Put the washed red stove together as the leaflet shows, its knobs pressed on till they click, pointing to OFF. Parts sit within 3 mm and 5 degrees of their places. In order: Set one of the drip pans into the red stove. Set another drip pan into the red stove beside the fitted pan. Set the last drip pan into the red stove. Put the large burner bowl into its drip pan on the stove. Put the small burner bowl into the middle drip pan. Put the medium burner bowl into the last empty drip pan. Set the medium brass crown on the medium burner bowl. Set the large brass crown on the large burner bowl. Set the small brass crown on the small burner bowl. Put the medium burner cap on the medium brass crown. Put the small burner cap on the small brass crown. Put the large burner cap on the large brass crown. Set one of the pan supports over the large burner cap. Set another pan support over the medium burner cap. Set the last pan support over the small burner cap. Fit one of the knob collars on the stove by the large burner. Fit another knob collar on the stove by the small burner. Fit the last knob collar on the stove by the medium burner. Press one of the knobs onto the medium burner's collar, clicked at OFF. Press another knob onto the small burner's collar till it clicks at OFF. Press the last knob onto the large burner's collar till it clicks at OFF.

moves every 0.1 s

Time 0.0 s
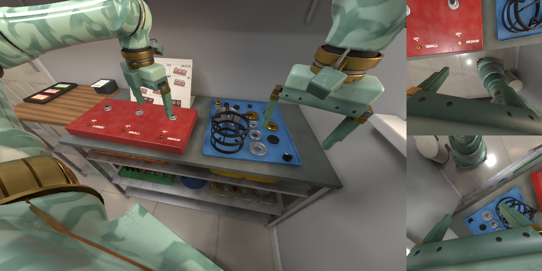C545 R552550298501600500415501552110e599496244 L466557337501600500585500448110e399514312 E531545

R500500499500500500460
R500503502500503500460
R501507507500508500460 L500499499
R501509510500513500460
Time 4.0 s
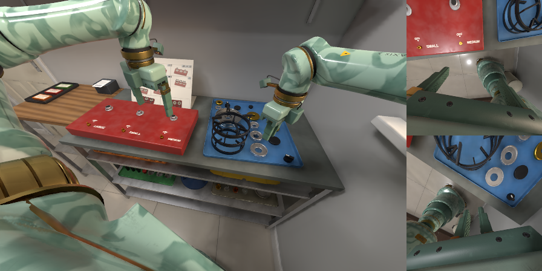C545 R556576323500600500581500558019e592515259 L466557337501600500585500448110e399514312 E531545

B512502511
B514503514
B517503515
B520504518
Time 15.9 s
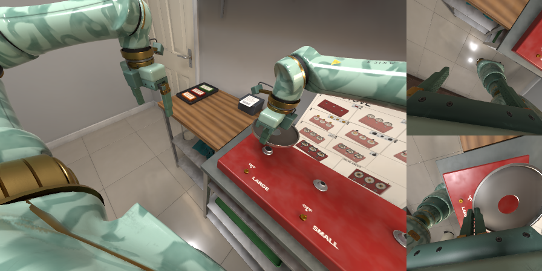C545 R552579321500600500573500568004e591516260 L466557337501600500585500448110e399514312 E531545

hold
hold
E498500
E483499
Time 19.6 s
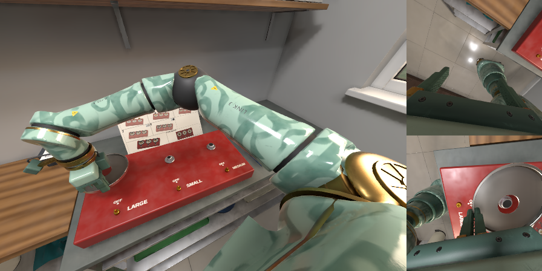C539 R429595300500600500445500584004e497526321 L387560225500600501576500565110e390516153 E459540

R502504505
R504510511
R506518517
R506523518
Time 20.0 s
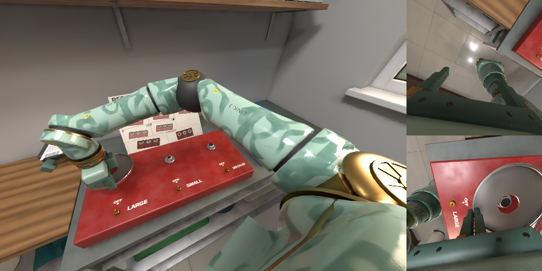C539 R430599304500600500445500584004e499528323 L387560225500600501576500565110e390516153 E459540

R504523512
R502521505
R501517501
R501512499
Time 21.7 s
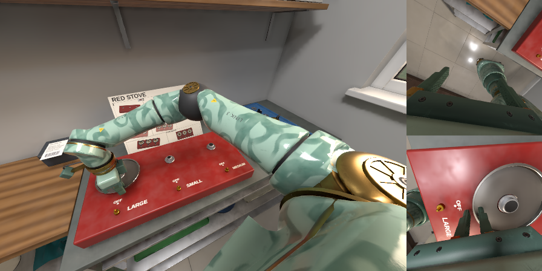C539 R432610308500600500445500584019e500535324 L387560225500600501576500565110e390516153 E459540

R507479505
R517480512500501500500
R529487522500503500500
R538495530499506500500
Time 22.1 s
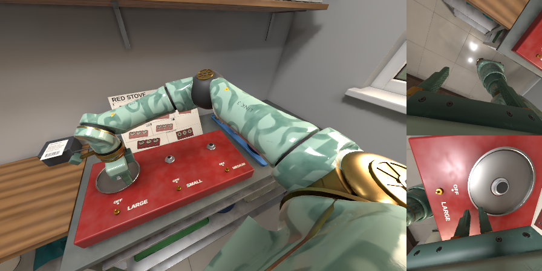C539 R440603315499600500448499585019e507529329 L387560225500600501576500565110e390516153 E459540

R542501533499508499500
R543501533500510499500
R543500533500512499500
R544500533500512500500
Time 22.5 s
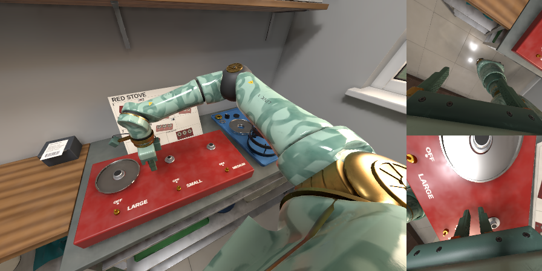C539 R458604329500600500462500592019e525528338 L387560225500600501576500565110e390516153 E459540

R545501534500512500500
R545501534500512499500
R544500534500512499500
R543500534500512499500
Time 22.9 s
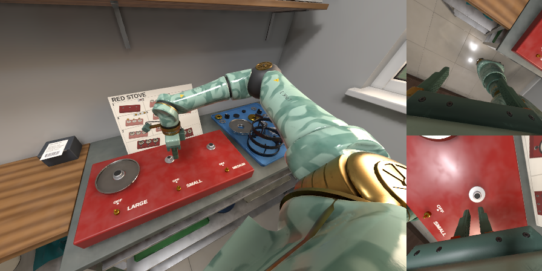C539 R477604343499600500478500598019e545528341 L387560225500600501576500565110e390516153 E459540

R543501533500512499500
R543501533500511500500
R544501533500511500500
R544500534501512499500
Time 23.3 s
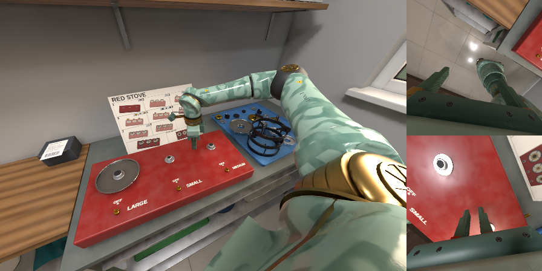C539 R496605357499600499495501600019e562530341 L387560225500600501576500565110e390516153 E459540

R544500534501512499500
R543500533500512500500
R543501533500512500500
R543501533500512499500
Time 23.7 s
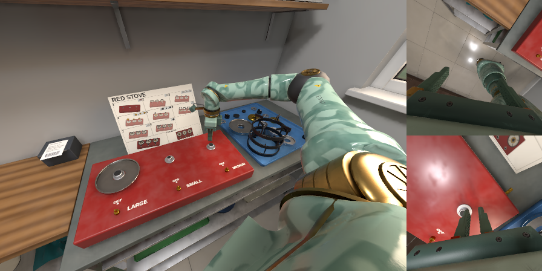C539 R514605372499600500513501599019e575531338 L387560225500600501576500565110e390516153 E459540

R543503533500511499500
R543505533501511500500
R543508533501512500500
R543510533500512499500
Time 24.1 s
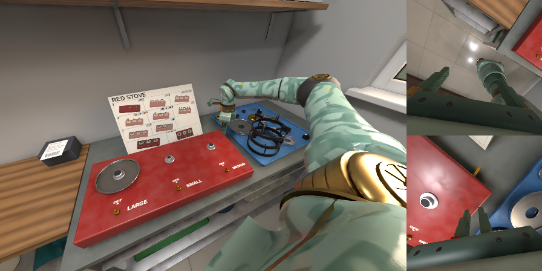C539 R533608386499600499530501595019e581534335 L387560225500600501576500565110e390516153 E459540

R543512533500511499500e500504500
R541512532501511500500e496505503
R539513531501509500500
R535513527501506499500
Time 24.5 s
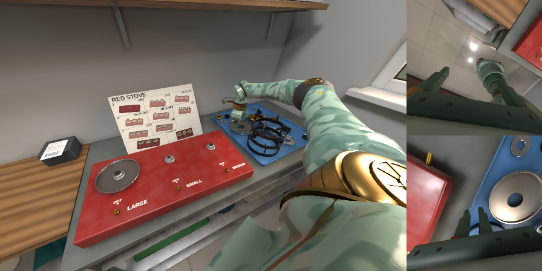C539 R550613399499600499544501590019e580537336 L387559225500600501576500565110e390516153 E459540

R528511521
R518507515
R508503508
hold
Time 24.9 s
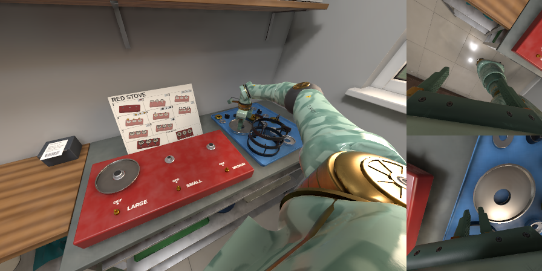C540 R557616405500600500545500589019e576540338 L387560225500600501576500565110e390516153 E459540

hold
hold
R499506501
R498514502
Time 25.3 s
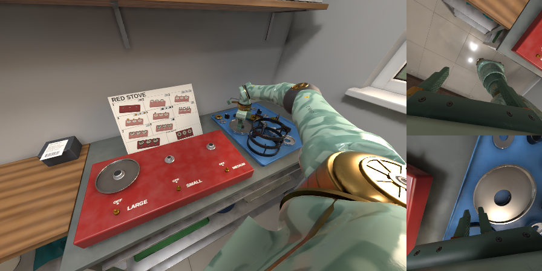C539 R556618405500600500545500589019e575541338 L387560225500600501576500565110e390516153 E459540

R499519502
R499519501
R500515499
R500510499
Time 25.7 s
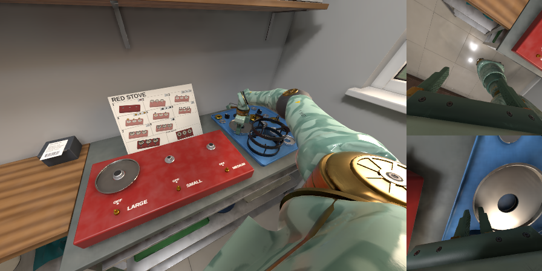C539 R556625405500600500545500589019e571545339 L387560225500600501576500565110e390516153 E459540

R501505500
hold
R500500500
hold
R500500500500500500481
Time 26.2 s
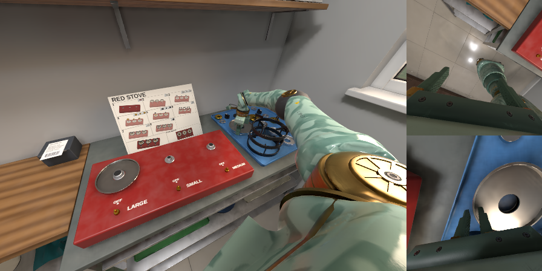C539 R556626405500600500545500589019e571546339 L387560225500600501576500565110e390516153 E459540

hold
hold
hold
R500499500
R500492500
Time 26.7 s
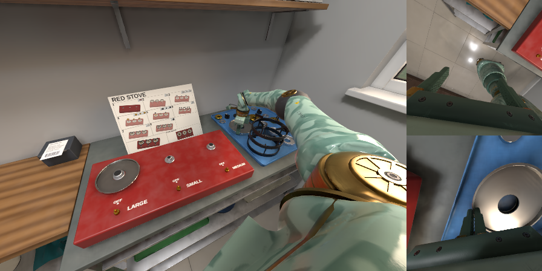C539 R556626405500600500545500589004e571546339 L387560225500600501576500565110e390516153 E459540

R499483498
R494474493
R485469486500498501500
R475470477500495501500
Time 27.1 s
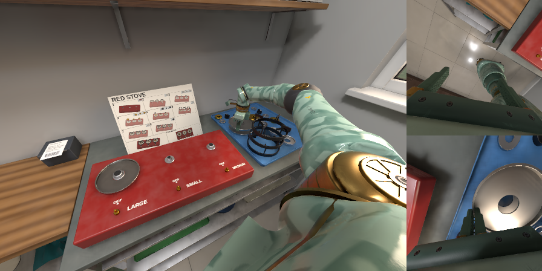C539 R553616403500600500544500590004e577540337 L387560225500600501576500565110e390516153 E459540

R467474470500492500500
R462480465499489500500
R461485464499488500500
R460489463500487500500e502492499
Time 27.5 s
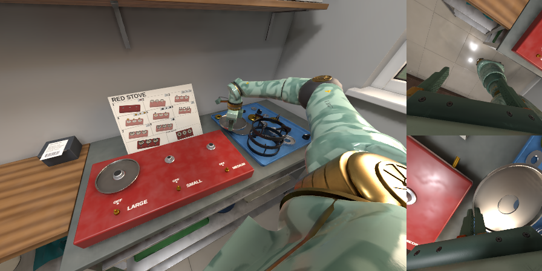C539 R540608391500600500533500595004e583534335 L387560225500600501576500565110e390516153 E459540

R460491463500487500500e497491501
R459492462499487500500
R459493462499487500500
R460494462500488501500
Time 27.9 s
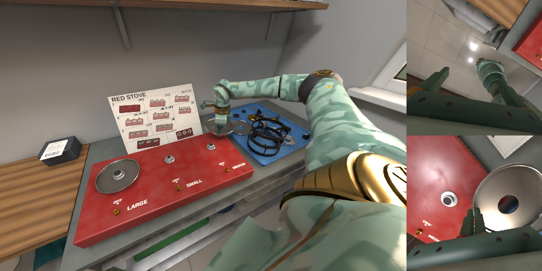C539 R521604374500600500512500599004e580531335 L387559225500600501576500565110e390516153 E459540

R460495461500488501500
R461496461499487500500
R460496461499487500500
R461496461500488500500
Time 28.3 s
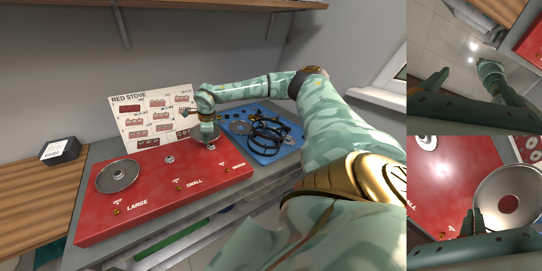C539 R506603359500600500496500600004e572529338 L387559225500600501576500565110e390516153 E459540

R461496460500488500500e468492507
R462496460500487501500e467491505
R461496461500487501500
R461496462500488501500
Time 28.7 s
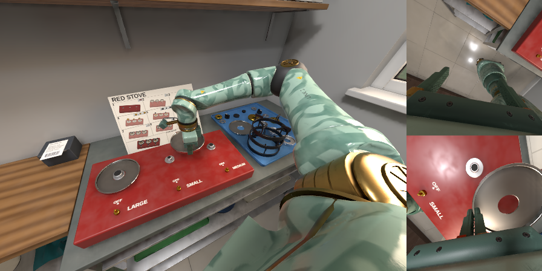C539 R488601341500600500476500597004e558527341 L387560225500600501576500565110e390516153 E459540

R462497462500488500500
R466496463500490500500
R471496464500493501500
R483497471500497501500
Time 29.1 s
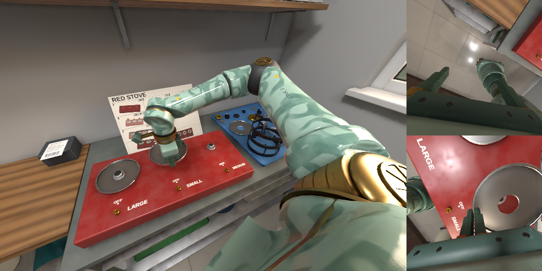C540 R475600327500600500463500593004e542525341 L387560225500600501576500565110e390516153 E459540

R493498479
R498499488
hold
R500499500500499500500
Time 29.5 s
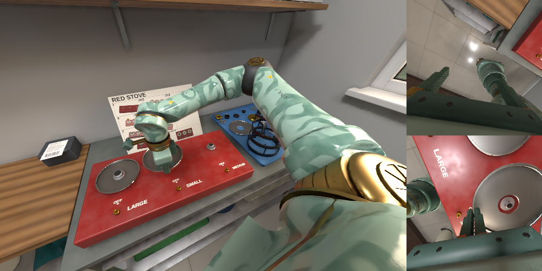C539 R471600319500600500461500592004e538525340 L387560225500600501576500565110e390516153 E459540

hold
R501499500
R501500501
R504502508
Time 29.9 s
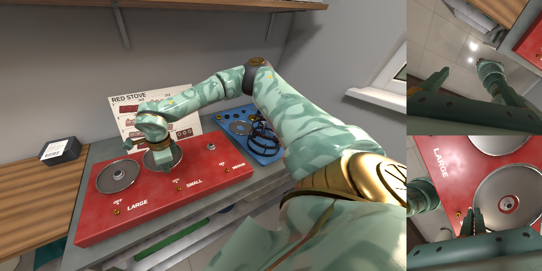C539 R471600320500600500460500592004e538525340 L387560225500600501576500565110e390516153 E459540

R508506514
R509515515
R507522512
R504521507
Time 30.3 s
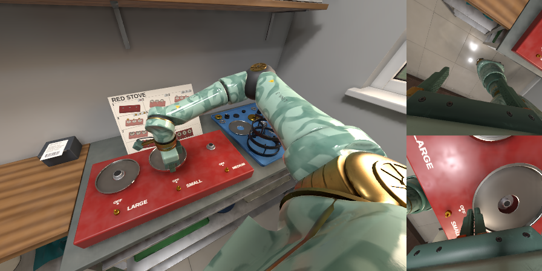C539 R474606325500600500460500592004e541529341 L387560225500600501576500565110e390516153 E459540

R501515502
R500512500
R500510500
R500506500
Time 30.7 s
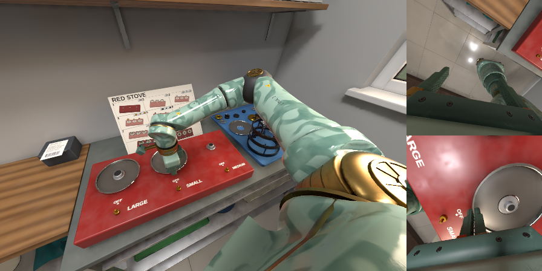C539 R474612326500600500460500592004e541532342 L387560225500600501576500565110e390516153 E459540

hold
hold
R501500500500500500515
hold
hold
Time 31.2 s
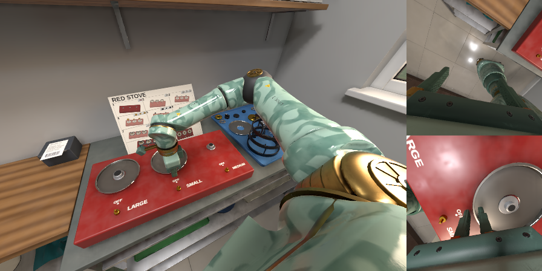C539 R474612326500600500460500592019e541532342 L387560225500600501576500565110e390516153 E459540

hold
R500495500
R500487500
R503481504500501500500
